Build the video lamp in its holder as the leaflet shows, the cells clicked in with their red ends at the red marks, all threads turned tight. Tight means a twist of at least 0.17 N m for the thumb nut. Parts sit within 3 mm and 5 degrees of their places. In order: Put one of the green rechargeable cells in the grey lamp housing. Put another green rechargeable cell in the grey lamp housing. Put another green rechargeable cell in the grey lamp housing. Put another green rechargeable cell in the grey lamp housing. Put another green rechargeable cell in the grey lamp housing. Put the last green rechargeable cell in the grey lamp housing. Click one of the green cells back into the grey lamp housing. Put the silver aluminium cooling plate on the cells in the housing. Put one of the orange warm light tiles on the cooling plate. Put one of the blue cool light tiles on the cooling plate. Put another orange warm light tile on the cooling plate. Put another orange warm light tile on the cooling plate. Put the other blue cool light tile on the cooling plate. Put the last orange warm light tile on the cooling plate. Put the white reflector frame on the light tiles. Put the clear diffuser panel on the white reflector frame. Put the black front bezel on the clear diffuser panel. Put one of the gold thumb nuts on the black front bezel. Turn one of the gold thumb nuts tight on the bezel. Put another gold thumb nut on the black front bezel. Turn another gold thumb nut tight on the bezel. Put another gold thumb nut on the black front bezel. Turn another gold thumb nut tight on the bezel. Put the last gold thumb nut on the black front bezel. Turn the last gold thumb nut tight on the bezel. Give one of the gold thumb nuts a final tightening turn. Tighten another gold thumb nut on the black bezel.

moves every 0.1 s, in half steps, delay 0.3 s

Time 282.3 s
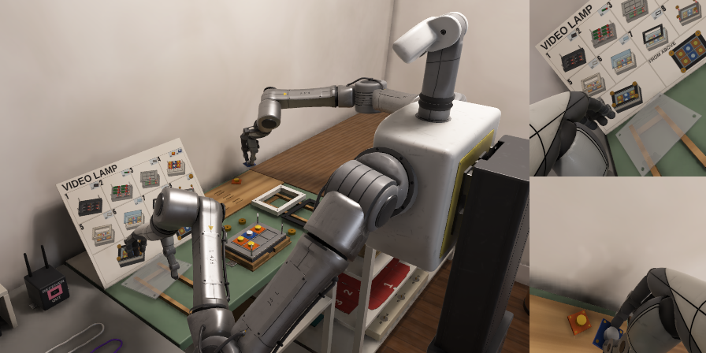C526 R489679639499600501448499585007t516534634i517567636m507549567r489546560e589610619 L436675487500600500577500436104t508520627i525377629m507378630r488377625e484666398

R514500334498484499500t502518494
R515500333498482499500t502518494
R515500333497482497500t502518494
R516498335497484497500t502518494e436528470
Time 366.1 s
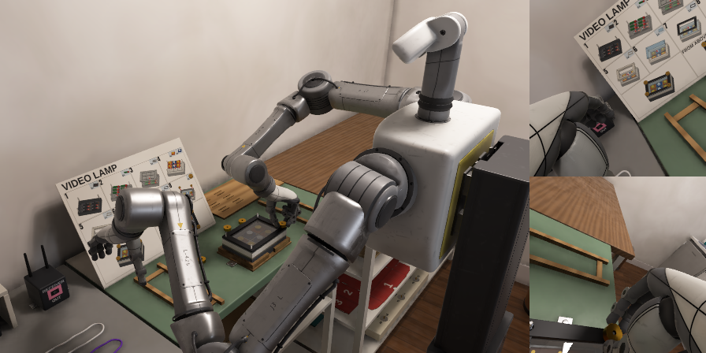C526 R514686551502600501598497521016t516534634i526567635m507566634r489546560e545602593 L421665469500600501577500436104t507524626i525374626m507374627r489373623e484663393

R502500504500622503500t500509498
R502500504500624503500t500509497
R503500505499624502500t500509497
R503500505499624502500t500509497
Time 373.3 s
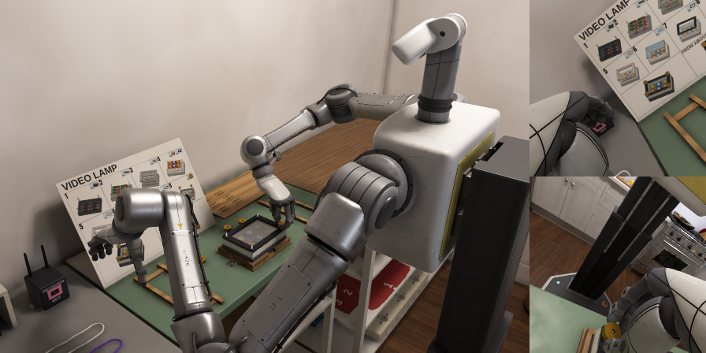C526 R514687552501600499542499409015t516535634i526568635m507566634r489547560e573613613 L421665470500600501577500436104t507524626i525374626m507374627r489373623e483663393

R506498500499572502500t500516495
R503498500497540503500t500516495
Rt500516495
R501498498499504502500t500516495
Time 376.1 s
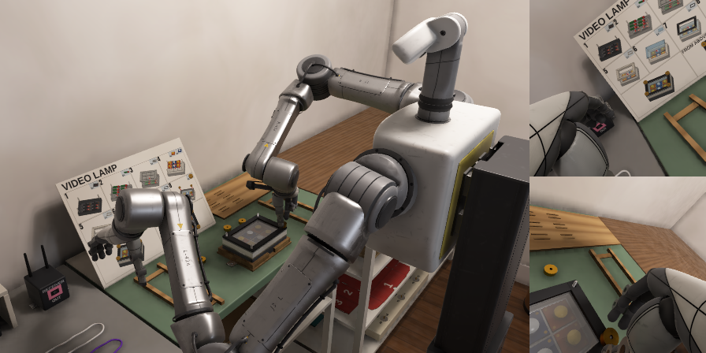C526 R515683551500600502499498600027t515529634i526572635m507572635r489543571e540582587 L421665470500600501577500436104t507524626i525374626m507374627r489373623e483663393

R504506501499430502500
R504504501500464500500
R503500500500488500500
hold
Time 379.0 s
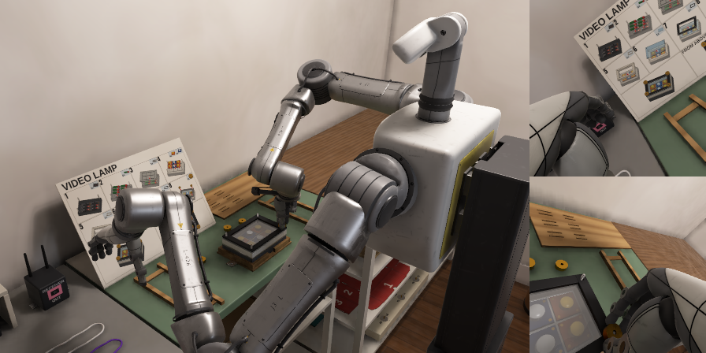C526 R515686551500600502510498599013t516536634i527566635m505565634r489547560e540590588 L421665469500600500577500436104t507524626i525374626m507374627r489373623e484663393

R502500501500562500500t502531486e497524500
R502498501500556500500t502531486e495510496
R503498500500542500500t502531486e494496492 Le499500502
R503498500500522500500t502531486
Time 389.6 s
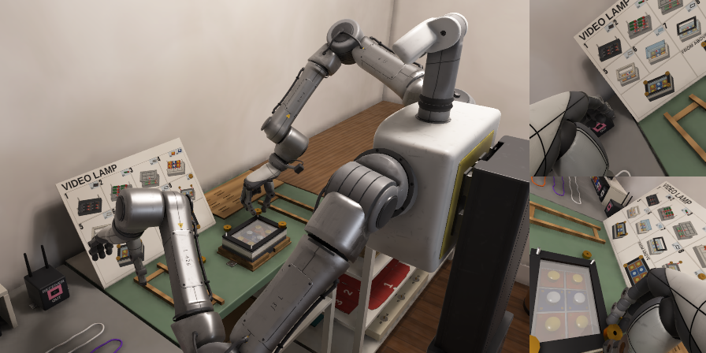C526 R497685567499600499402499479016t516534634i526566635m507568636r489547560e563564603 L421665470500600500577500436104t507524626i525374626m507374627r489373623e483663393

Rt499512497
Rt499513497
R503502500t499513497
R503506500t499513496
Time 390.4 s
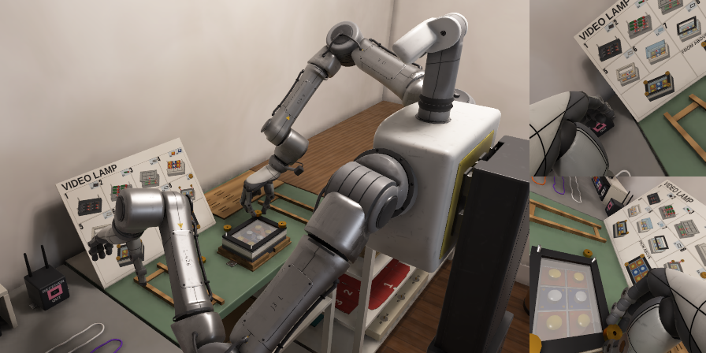C526 R497686566499600499402499482016t516534634i526566635m507567635r489547560e563567604 L421665469500600501577500436104t507524626i525374626m507374627r489373623e483663393

R500504500500616500500t499518494i499494498e458570488
R500504500500622500500t499518494
R500504500503624500500t499518494
R500504500503624500500t499518495
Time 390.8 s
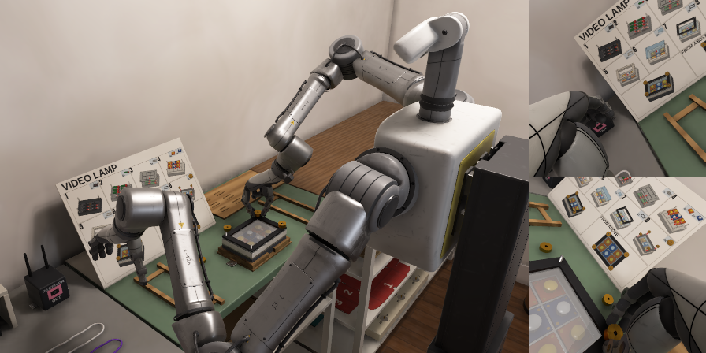C526 R496686566498600499411499545016t516534634i526565635m507567635r489547560e562580607 L422665469500600500577500436104t507524626i525374626m507374627r489373623e484663393

R502504501501624498500t499518494
R502502501501622498500t499518495
R502504501501622498500t499518494e455552454
R504504501501622498500t499518494e453522447
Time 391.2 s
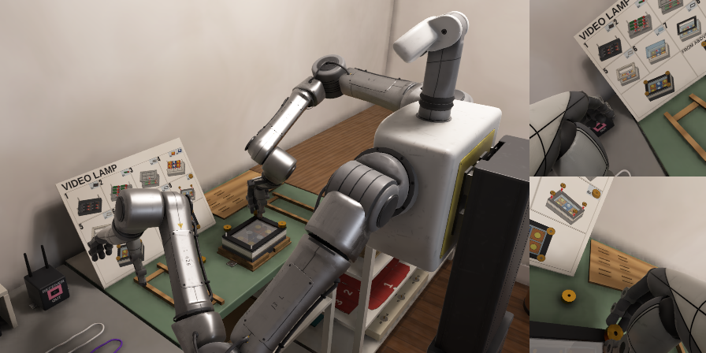C526 R496686566499600501480499598016t516534634i526565635m507567635r489547560e549592598 L421665469500600501577500436104t507524626i525374626m507374627r489373623e484663393

R503504503501624498500t499518495e461506454 Le497500503
R503502503502624501500t499518495e476516469
R503502503502622501500t499517495
R503502503499622502500t499518494
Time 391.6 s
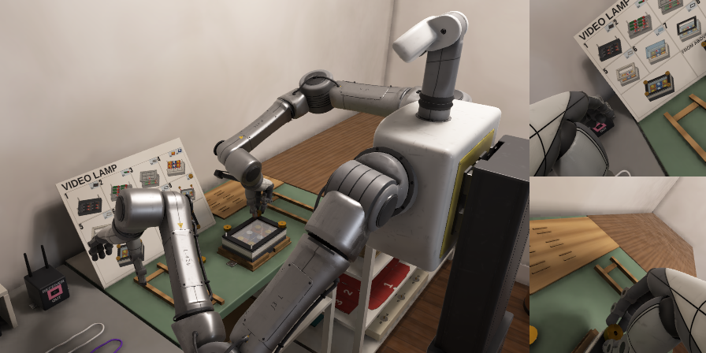C526 R496686567501600501564498577016t516534634i526565635m507567635r489547560e540597588 L421665469500600500577500436104t507524626i525374626m507374627r489373623e484662393

R505502504499624502500t499517494
R506502502499622502500t499517494
R506502502500622500500t499517495m499491497
R506504502499622502500t499517495
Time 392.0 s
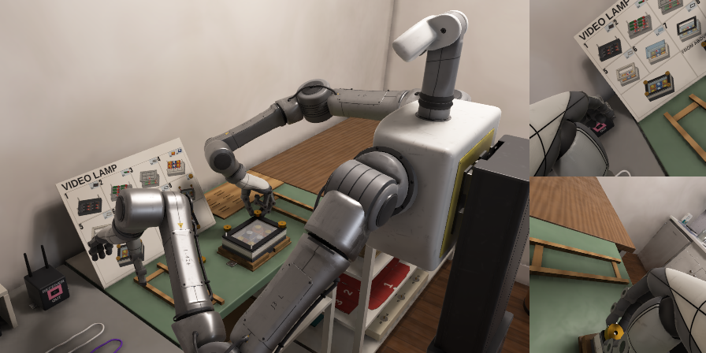C526 R496686567501600501600499498015t516535634i526565635m507568635r489547560e542607589 L421665470500600500577500436104t507524626i525374626m507374627r489373623e484662393

R506504502499624502500t499517495
R507502501499624502500t499517495
R507502501499622502500t499517495
R506504502497622503500t499518494
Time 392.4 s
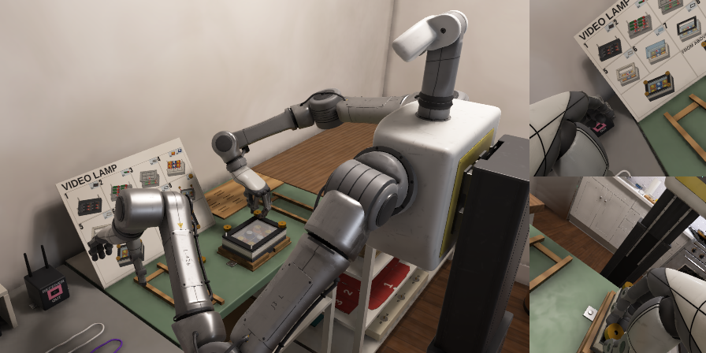C526 R496686567502600500561499421015t516534634i526565635m507568635r489547560e556614601 L421665469500600501577500436104t507524626i525374626m507374627r489373623e484662393

R504502501497610503500t499517494
R506502500497586503500t499517495
R506502500497556500500t499517494
R504502501497526500500t499517495
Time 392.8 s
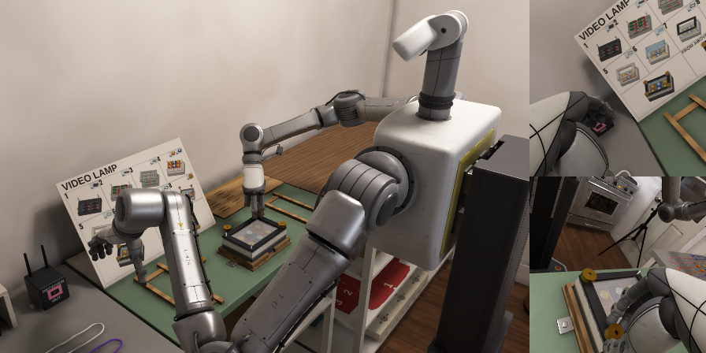C526 R496686567501600499480500402015t516535634i526565635m507568635r489547560e577617613 L422665469500600501577500436104t507524626i525374626m507374627r489373623e484662393

Rt499517494m500490496
Rt499517494
Rt498517494
R504500501502486501500t499509497i499497499m500495498
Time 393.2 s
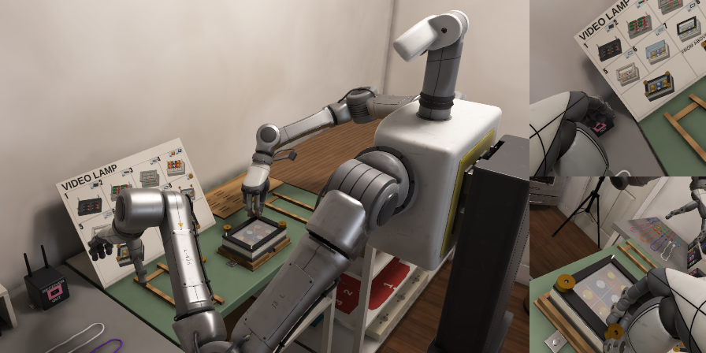C526 R497686567500600498456498410015t516535634i526565635m507568635r489547560e583616616 L421665469500600501577500436104t507524626i525374626m507374627r489373623e484662393

R503498500502464501500t500500501i500500501m499500500
R503492500500432500500t500499500i500501500
R501484498501402498500m500501500
R500482497501384498500t500500499i500501499
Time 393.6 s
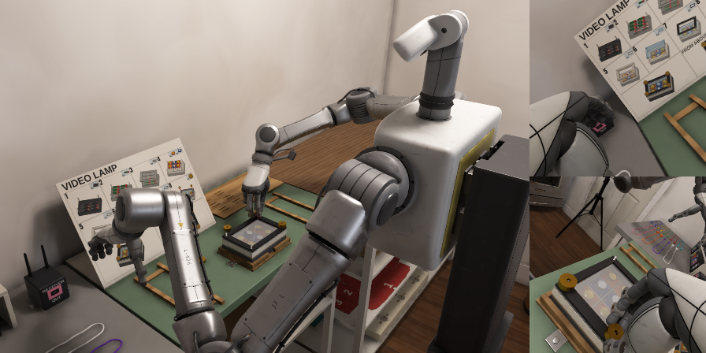C526 R497686567500600498467498406017t516534634i526566635m507569636r489547560e581617615 L421665469500600500577500436104t507524626i525374626m507374627r489373623e484662393

R500486497501378498500t500499500m500501500
R501492496501378498500t499496500i500504500m500504500
R501496496501378498500r500498504
R503496497503378500500i500503501m500502500r500499505
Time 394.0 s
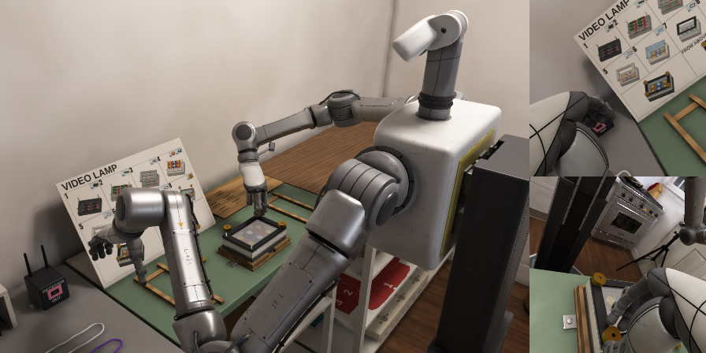C526 R496684567501600498544498410019t516533634i526567635m507570636r489547560e562615605 L421665470500600500577500436104t507524626i525374626m507374627r489373623e484662393

R504496498503378500500i500502501r500499506e433452443
R504496498503376500500r500499506e440440450
R504496498503376500500
R503496500503378500500r500498504
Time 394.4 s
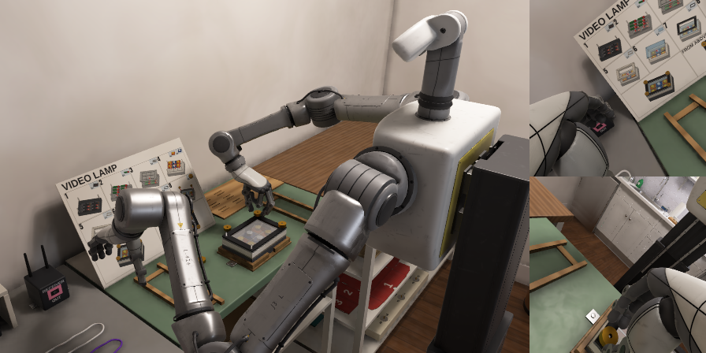C526 R496684566501600499597499478027t515529634i526572635m507573636r489546565e545608593 L421665469500600500577500436104t507524626i525374626m507374627r489373623e484663393

R506498500503378500500
R507498501503378500500
R506496502503378500500
R504496501501378498500
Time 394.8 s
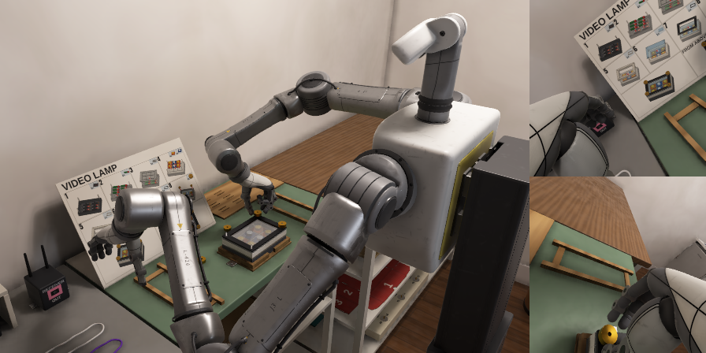C526 R497684566500600501578499562027t515529634i526572636m507573636r489543571e540595587 L421665469500600500577500436104t507524626i525374626m507374627r489373623e483663393

R504496501500380500500e529452527
R504498501500380500500
R504498501500380500500
R504498501500380500500
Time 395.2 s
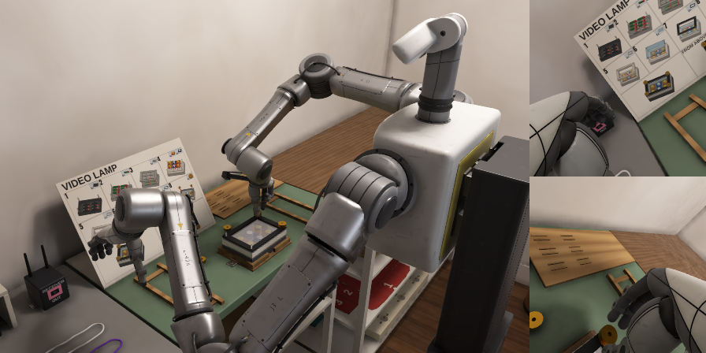C526 R497684566500600502499498600027t515529634i526572636m507573636r489543571e543583591 L421665469500600501577500436104t507524626i525374626m507374627r489373623e483663394

R504496501499380502500
R503500503499380502500e569458545
R502504504497378500500
R502506504497392500500
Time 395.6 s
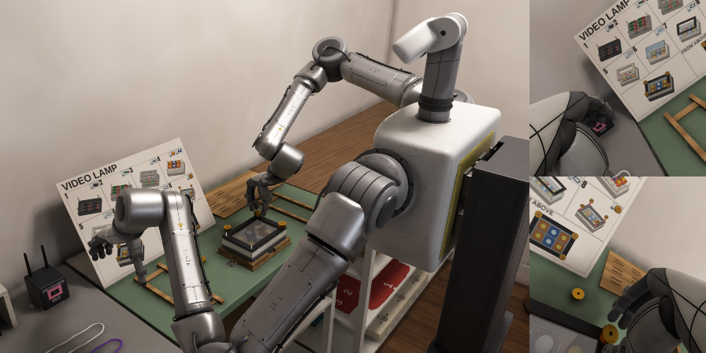C526 R497684566499600501422498562027t515529634i526572636m507573636r489543571e555573600 L421665469500600501577500436104t507524626i525374626m507374627r489373623e483663393

R500504506496416502500e516478503
R499502504497448500500
R500498503499478502500
R502498501
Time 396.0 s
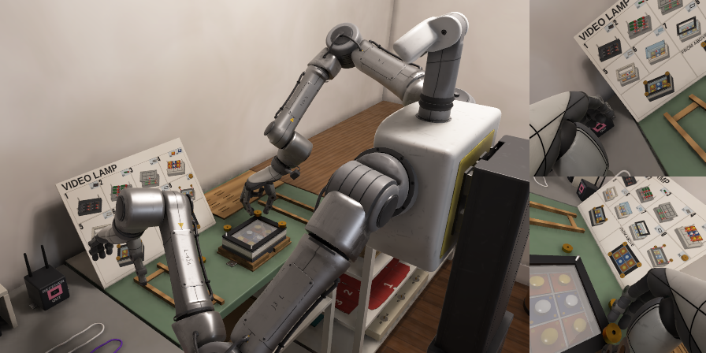C526 R497685567499600500401499489027t515529634i526572636m507573636r489543571e563566603 L421665469500600500577500436104t507524626i525374626m507374627r489373623e484663393

hold
hold
hold
R500500500t500501501i499497500m500497500
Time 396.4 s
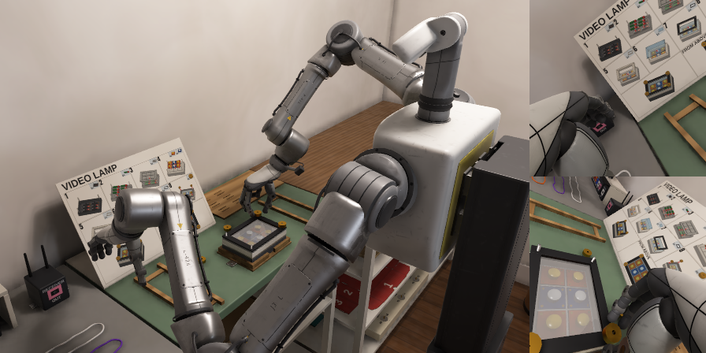C526 R497685567498600500402498479027t515529634i526572636m507573636r489543571e563565603 L421665469500600501577500436104t507524626i525374626m507374627r489373623e484663393

R500502500t501504501i499494500m500494500
Rt501505500
R503502500500504500500t500503499i500498499m500499499
R503502500500524500500t500505498i500497499m500499499r500500499
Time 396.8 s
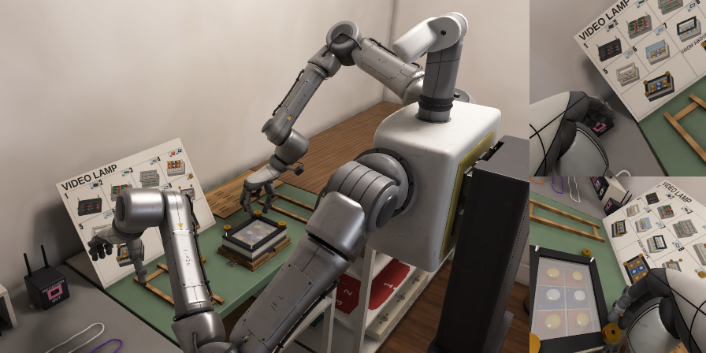C526 R496686567499600500402498479023t515530635i525570636m507570636r489543571e562565603 L421665469500600500577500436104t507524626i525374626m507374627r489373623e484663393

R503502500499552502500t501508497i499496498m500498498r500500497
R503500500499584502500t501509498
R504500498500608500500t500509498i499496499m500498499r500500497e477568502
R503498497500620500500t500510497i499495498m500498499r500500497
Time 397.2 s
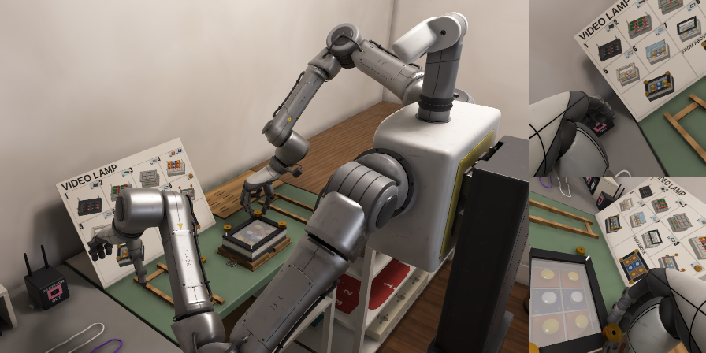C526 R496686567498600500400498498018t516533634i526568635m507567635r489543570e565570606 L421665469500600501577500436104t507524626i525374626m507374627r489373623e484663393

R500498494502622501500t500509497i499494498m500497499r500500497
R498500496503622500500t500511497i499493498m500496499r500501497e425554450
R500498497503622500500t500511497r500501497
R500498497503622500500t500512497m500498500r500501497
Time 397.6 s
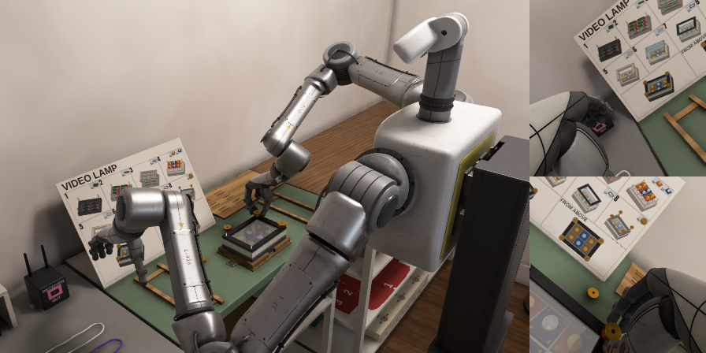C526 R497686567498600500431499573016t516534634i525568635m507566634r489543566e557583604 L421665469500600500577500436104t507524626i525374626m507374627r489373623e483663393

R498500499501622498500t501512497i500495499r500501497
R498500499500622500500t500512497e456546453
R497500500500624500500t500512497m500498499r500501499e457516451
R499500502501622498500t500511497r500502499e470510461
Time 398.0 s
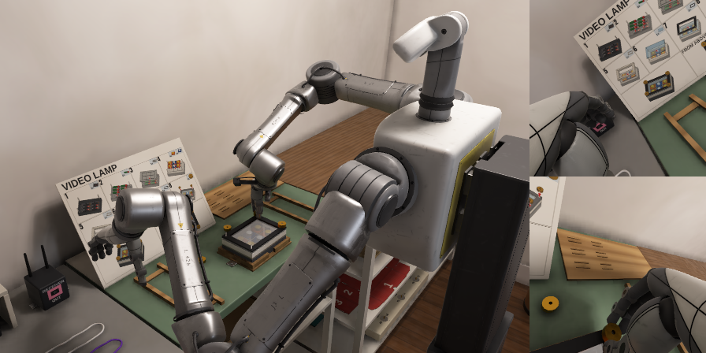C526 R497686566500600501513499599016t516534634i525567635m507565634r489545562e545595594 L421665469500600500577500436104t507524626i525374626m507374627r489373623e484663393

R497498503502624501500t500511497e484526479
R499500504502622501500t500511497m500497499
R498500506500622500500t500511497
R499500507499622502500t500511497
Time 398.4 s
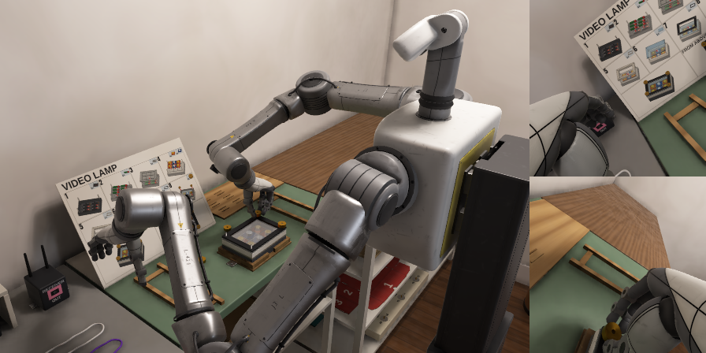C526 R496686566501600501586498551016t516534634i526567635m507565634r489547560e539599587 L421665469500600501577500436104t507524626i525374626m507374627r489373623e484663393

R502500507500624503500t500510497
R502500507502624501500t500510497i498493498m500496498
R503500505499624502500t500510497
R503500505499624502500t500510497
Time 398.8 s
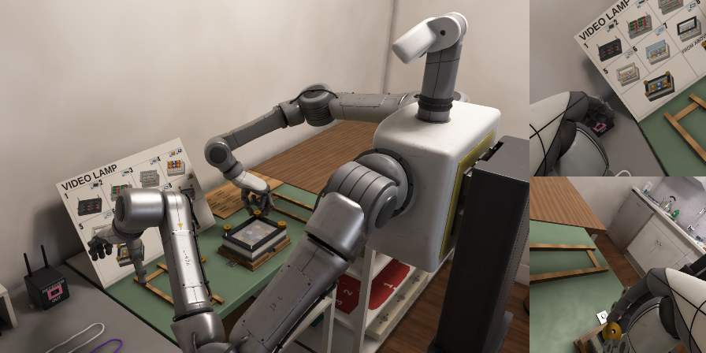C526 R496686566502600500594498466016t516535634i526568635m507566634r489547560e545610592 L421665469500600501577500436104t507524626i525374626m507374627r489373623e484663393

R503500505499624502500t500510497
R506500505499622502500t500510497
R507500504499620502500t500510497
R506500502497600503500t500510497
